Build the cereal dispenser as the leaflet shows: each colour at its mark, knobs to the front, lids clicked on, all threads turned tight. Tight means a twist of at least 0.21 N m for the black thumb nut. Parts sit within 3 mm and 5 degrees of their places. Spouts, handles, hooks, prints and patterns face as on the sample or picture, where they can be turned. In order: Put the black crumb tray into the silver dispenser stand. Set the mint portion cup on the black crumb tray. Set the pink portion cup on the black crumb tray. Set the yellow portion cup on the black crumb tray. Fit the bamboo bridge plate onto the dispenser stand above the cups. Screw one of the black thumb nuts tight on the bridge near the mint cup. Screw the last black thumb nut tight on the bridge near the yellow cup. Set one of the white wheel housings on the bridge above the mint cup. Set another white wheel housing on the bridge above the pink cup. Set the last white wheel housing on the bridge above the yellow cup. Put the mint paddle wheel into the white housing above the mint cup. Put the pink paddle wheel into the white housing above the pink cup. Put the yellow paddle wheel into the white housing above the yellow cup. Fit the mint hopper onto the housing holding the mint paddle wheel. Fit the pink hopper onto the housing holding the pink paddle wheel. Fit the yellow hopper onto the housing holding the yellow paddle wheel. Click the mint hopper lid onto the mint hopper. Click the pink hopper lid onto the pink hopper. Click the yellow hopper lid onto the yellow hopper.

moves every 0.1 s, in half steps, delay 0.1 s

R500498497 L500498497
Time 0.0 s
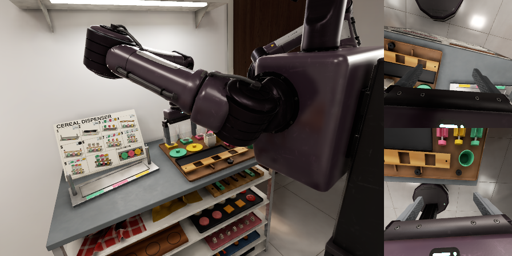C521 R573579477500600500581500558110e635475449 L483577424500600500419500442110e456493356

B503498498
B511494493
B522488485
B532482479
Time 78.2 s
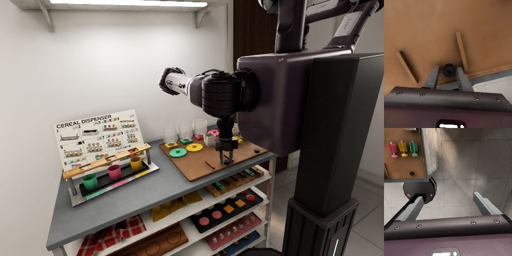C521 R637536519500600500585500552110e657464445 L533633465500600500600500509037e478521439

hold
L500498497500500500484
hold
hold
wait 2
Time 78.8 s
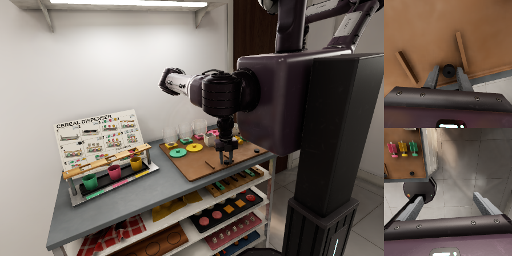C521 R637536519500600500585500552110e657464445 L533633465500600500600500509037e478521439

hold
hold
hold
L499492498
L498480497
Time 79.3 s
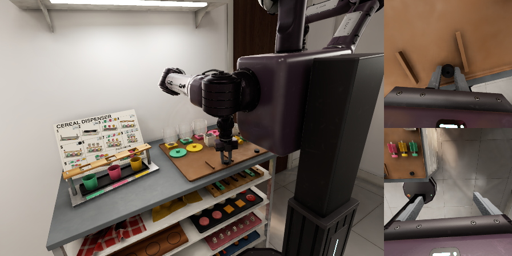C521 R637536519500600500585500552110e657464445 L533633465500600500600500509026e478521439

L498464497
L500450497
L500444497
L500446497
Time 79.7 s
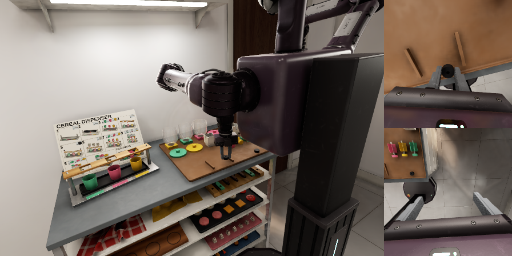C521 R637536519500600500585500552110e657464444 L533624464500600500600500509026e476517438

L500460497
L499476498
L499488498
hold
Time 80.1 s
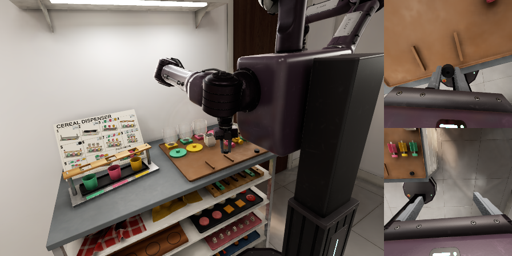C521 R637536519500600500585500552110e657464445 L533617465500600500600500509026e475512436

hold
B500501500
B500509500
B500524500
B501539500
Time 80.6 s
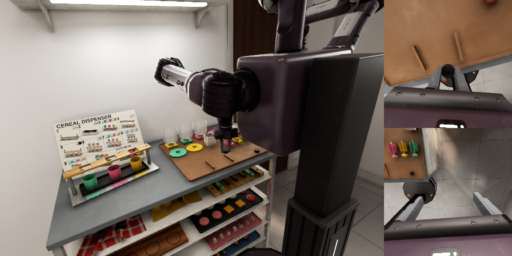C521 R637536519500600500585500552110e656464444 L532617464500600500600500509026e474512435

B501549500
B501552500
B500547499
B500535499
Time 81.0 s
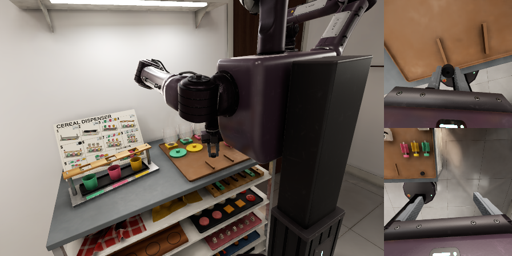C521 R617535509500600500585500552110e638464435 L513617455500600500600500509026e455512426

B500518500
hold
hold
hold
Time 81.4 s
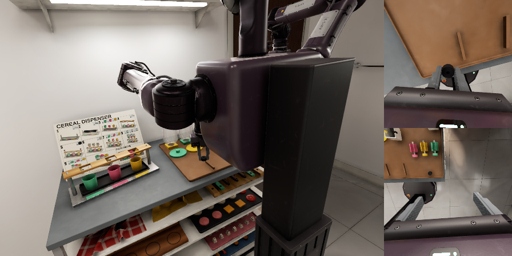C521 R609535505500600500585500552110e629464431 L505617450500600500600500509026e448512422

hold
hold
hold
hold
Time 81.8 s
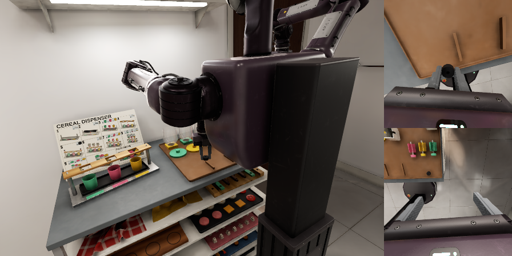C521 R610536506500600500586500552110e630464431 L506617451500600500600500509026e448512422

hold
hold
hold
L494486495
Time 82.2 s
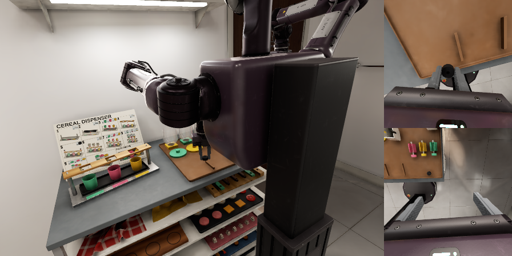C521 R610536505500600500585500552110e630464431 L506617451500600500600500509026e448512422

L483474493
L457466489
L434462484
L413468479
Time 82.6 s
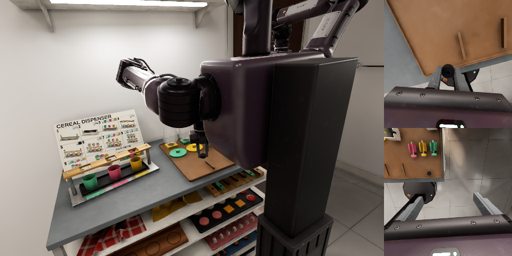C521 R610536505500600500586500552110e630464431 L502612450500600500600500509026e444509419

L401476476
L397482473500498500500
L397486473e451486422
L397488473e458488422
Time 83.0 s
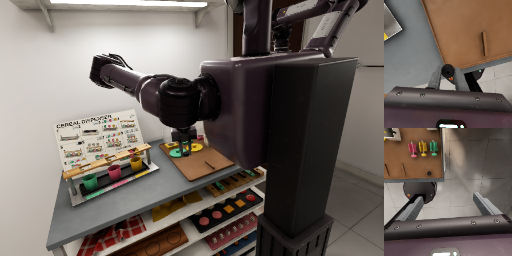C521 R610536505500600500585500552110e630464431 L481607446500600500600500510026e430505403

L398488475e464494423
L396488476
L395488475
L397488473500498500500
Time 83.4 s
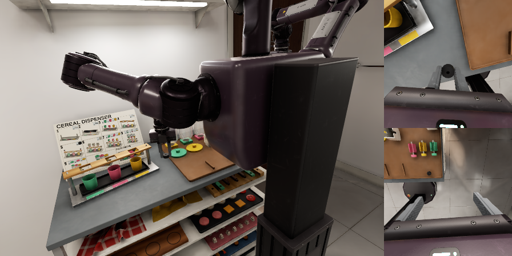C521 R610536505500600500585500552110e630464431 L458604441500600500600500510026e421503384

L395488475
L396488476e491502447
L398488475
L398486475
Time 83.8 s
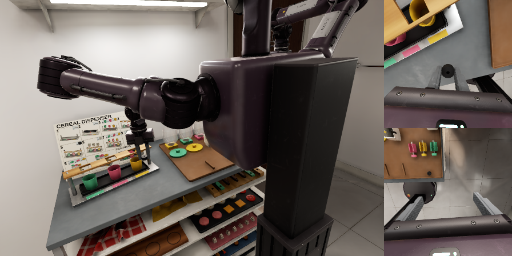C521 R610536505500600500586500552110e630464431 L435602436501600500599499511026e417505369

L398488475
L396488476498498501500
L398488475
L398486475
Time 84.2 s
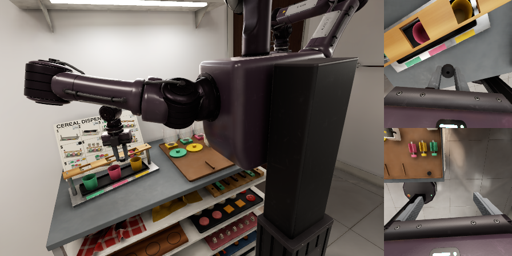C521 R610536505500600500585500552110e630464431 L412599431501600500599499511026e416507360

L398486475501500502500
L398488475
L398488475
L398490478
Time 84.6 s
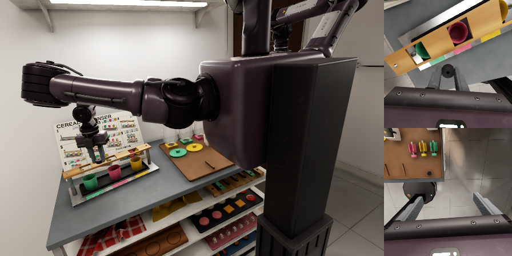C521 R610536505500600500585500552110e630464431 L389597425501600500599499512026e416508359

L399492477
L405500478500498503500
L417510481e501524556
L448518486
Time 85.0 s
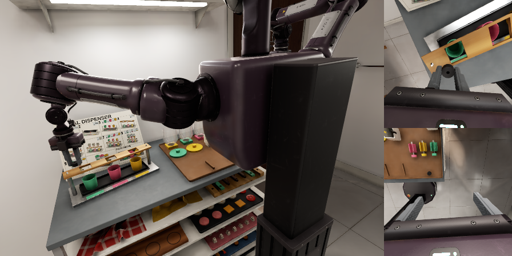C521 R609536505500600500585500552110e630464431 L367596421501600500599499512026e416508368

L476520490
L492510496
hold
hold
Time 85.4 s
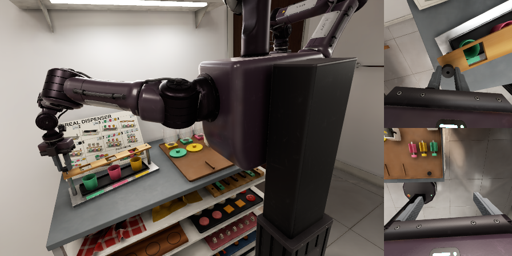C521 R609536505500600500585500552110e630464431 L359600419500600500599500512026e416512373

hold
hold
hold
L505498496
L506498498
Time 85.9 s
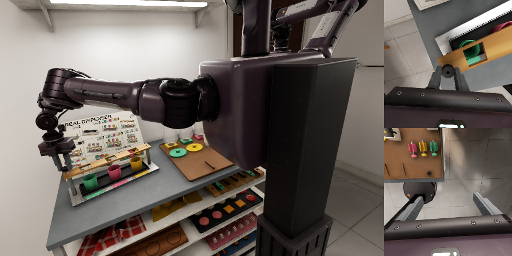C521 R609536505500600500585500552110e630464431 L359600419500600500599500512026e416512373

hold
L503498498
hold
hold
L503502498
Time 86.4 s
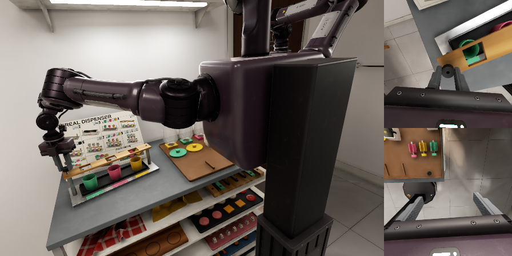C521 R610536505500600500585500552110e630464431 L359600419500600500599500512026e416512373

L502506496
L500508497
L500506500
L502502499
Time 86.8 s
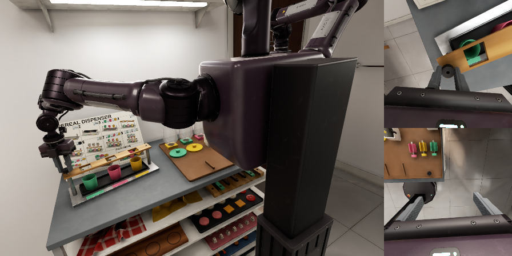C521 R610536505500600500585500552110e630464431 L359601419500600500599500512026e416513373

hold
L502500496
L504500495
L505500496
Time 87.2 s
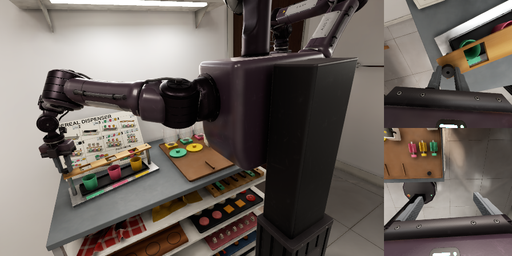C521 R610536505500600500586500552110e630464431 L359602419500600500599500512026e416513373

L504500499
hold
L504498502
L501498502
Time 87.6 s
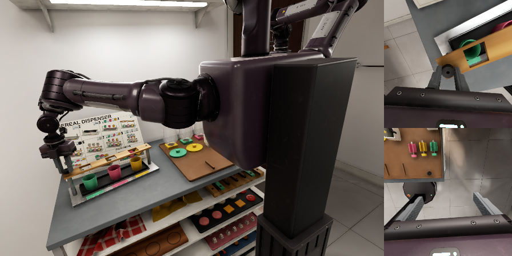C521 R609536505500600500585500552110e630464431 L359602419500600500599500512026e416513372

hold
L502502499
L502506496e498518504
Le499512506
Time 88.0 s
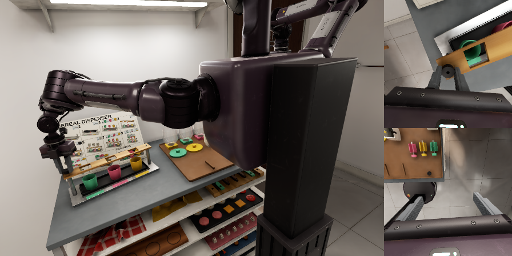C521 R610536505500600500585500552110e630464431 L359603419500600500599500512026e416513373

L503502498
hold
hold
L503502498500546500490
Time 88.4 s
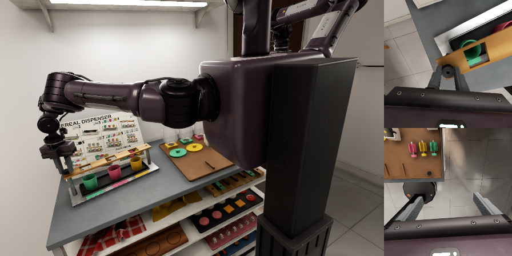C521 R610536505500600500585500552110e630464431 L359603419500600500599500512026e416514373

L503502498500592500510e501500504
L503502498500610500500
L503502498500604500500
L503502498500564500500
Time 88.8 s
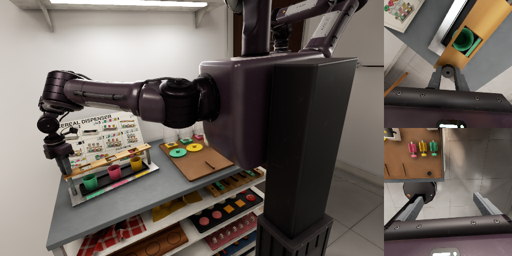C521 R610536505500600500585500552110e630464431 L359603419500600500587500451027e416514373

L503500498500522500500
L502498499500504500500
hold
hold
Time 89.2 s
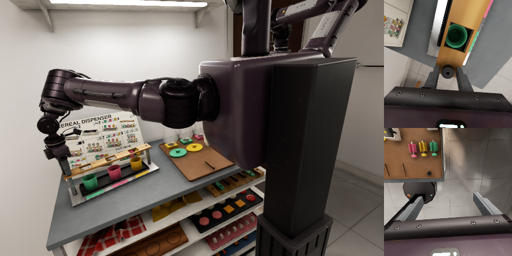C521 R609536505500600500585500552110e630464431 L359603419500600500576500435036e416513373

hold
L503498498500456500500
L503498498500410500500
L503498498500394500500
L502498499501394502500
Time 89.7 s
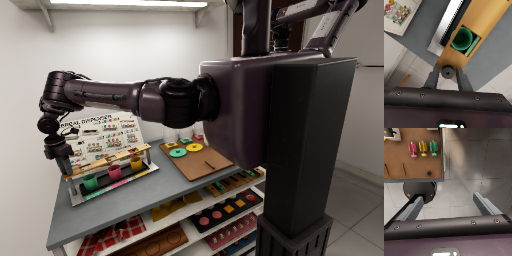C521 R610536505500600500586500552110e630464431 L359603419500600500593500463036e416514373

L503498498501394502500
L503498498500392500500
L503498498500392500500
L503498498500394500500
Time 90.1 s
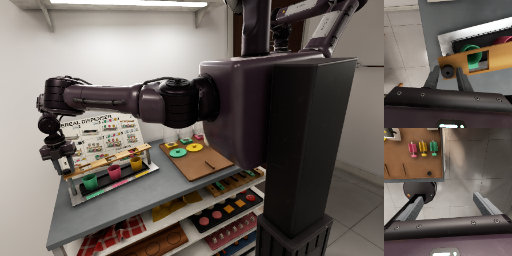C521 R610536505500600500585500552110e630464431 L359603419500600500591500542036e415517372

L502498499500394500500
L502498499500394500500e499502506
L503498498500394500500
L503496498500394500500e500496503
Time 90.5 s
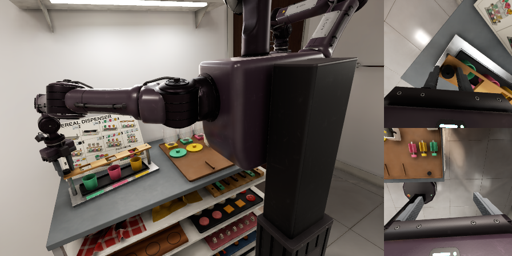C521 R609536505500600500585500552110e630464431 L359603419500600500532500595036e415519373

L503498498500394500500
L502498499500394500500e500500507
L503500498500394500500
L504498499500394500500e501500504
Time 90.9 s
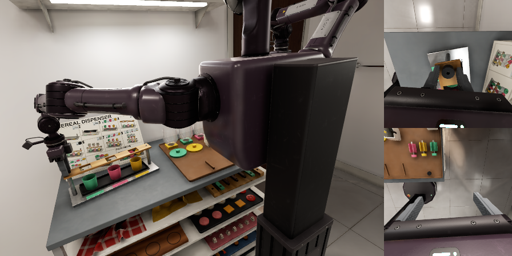C521 R610536505500600500585500552110e630464431 L359603419500600500454500589036e415519373

L503498498500392500500
L502496499500392500500e500500507
L503498498500392500500
L504498499500394500500e501502509
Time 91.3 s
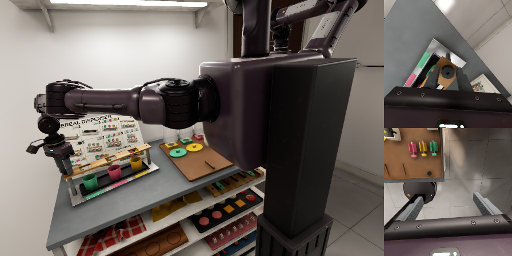C521 R609535505500600500585500552110e629464431 L359603419500600500404500527036e415519372

L503500498500394500500
L502498499500394500500e500498507
L502498496500394500500
L503496500500394500500e500498507
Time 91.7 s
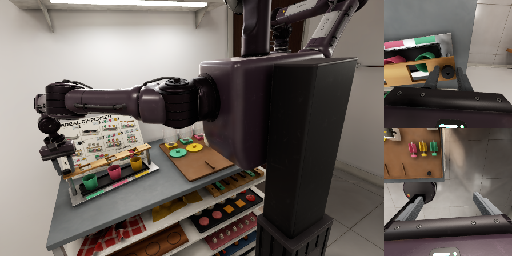C521 R610536505500600500586500552110e630464431 L359603419500600500414500449036e415519372

L503498498500392500500
L503496498500392500464
L502500496500392500500e499510506
L502500499500402500500
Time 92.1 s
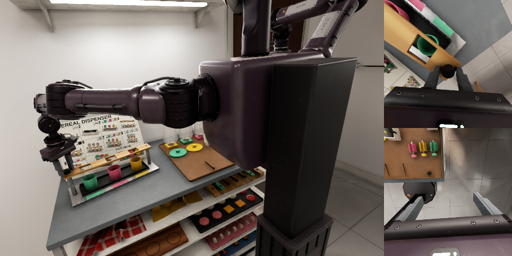C521 R610536505500600500585500552110e630464431 L359603419500600500478500402036e415520372

L504498499500440500500
L504498499500478500500
hold
hold
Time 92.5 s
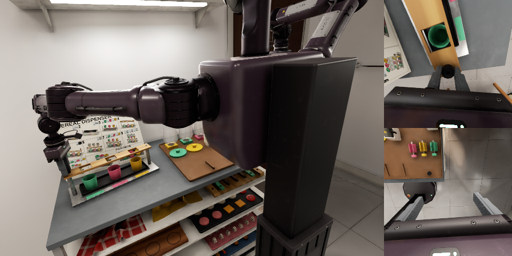C521 R609536505500600500586500552110e630464431 L359603419500600500525500403027e415521373

hold
hold
L503498498500544500500
L503498498500588500500e501482504
L503498498500604500500
